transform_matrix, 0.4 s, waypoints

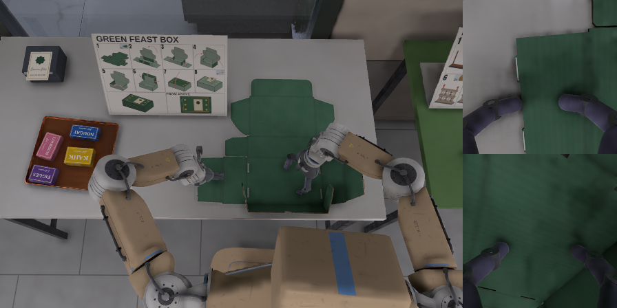R 418 -35 18, -13 24 -96, -89 -45 1, 76, tips 0 -47 146, 0 46 146. L 409 261 1, 21 -11 -97, 1 -99 11, 39, tips 0 29 130, 0 -27 130. Base. Camera 29 160 1297, 34 1 -94, 5 -100 1
right matrix: 0.427 -0.895 -0.132 0.418 -0.861 -0.447 0.245 -0.035 -0.278 0.009 -0.961 0.018; gripper: 0.076; thumb: 0.000 -0.047 0.146; index: 0.000 0.046 0.146
left matrix: 0.978 0.007 0.208 0.409 0.030 -0.993 -0.111 0.261 0.206 0.115 -0.972 0.001; gripper: 0.039; thumb: 0.000 0.029 0.130; index: 0.000 -0.027 0.130
base: 0.000 0.000 0.000

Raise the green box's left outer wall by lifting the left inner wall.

right matrix: 0.426 -0.896 -0.124 0.417 -0.862 -0.443 0.244 -0.035 -0.274 0.003 -0.962 0.008; gripper: 0.074; thumb: 0.000 -0.049 0.146; index: 0.000 0.042 0.148
left matrix: 0.979 0.007 0.205 0.409 0.034 -0.991 -0.128 0.253 0.202 0.132 -0.970 0.001; gripper: 0.041; index: 0.000 -0.028 0.130
